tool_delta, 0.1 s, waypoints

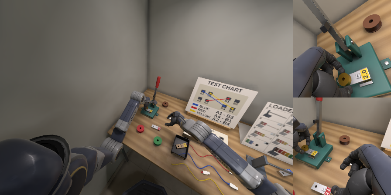R 134 535 355, -56 80 22, 38 0 93, 23, tips 15 20 124, 15 74 126, 6 43 74, -10 41 66, -22 39 59. L -1 603 524, 0 100 -1, -33 -1 -95, 17, tips 16 -25 124, 16 -69 125, 6 -44 64, -10 -41 56, -22 -41 51. Base. Camera 665, 0 68 73, 100 0 0

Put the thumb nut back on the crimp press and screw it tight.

R499501500500500500499t500500500i500500500m500500500r500500500l500500499 L500499501500499448495t499496500i499502501m500501511r500501510l501502509 B500500500
